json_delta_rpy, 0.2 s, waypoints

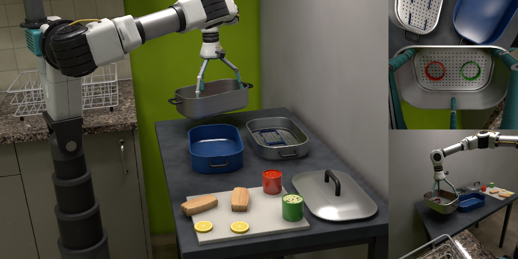R 585 98 983, 0 0 -100, -85 53 0, 175, tips 0 -108 190, 92 53 191, -79 46 196. Base. Camera -255 -1407 1527, 41 83 -37, 88 -47 -7

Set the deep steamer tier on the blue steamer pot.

{"arm": {"position": {"x": -18.5, "y": -38.3, "z": 3.0}, "rotation": {"roll": 0.0, "pitch": 0.5, "yaw": 12.0}, "thumb": {"thumb_x": 0.0, "thumb_y": -26.4, "thumb_z": -14.9}, "index": {"index_x": 43.7, "index_y": 15.6, "index_z": -31.1}, "middle": {"middle_x": -54.3, "middle_y": 28.5, "middle_z": -35.1}}, "base": {"forward": 0.0, "left": 0.1, "turn_left": 0.0}}
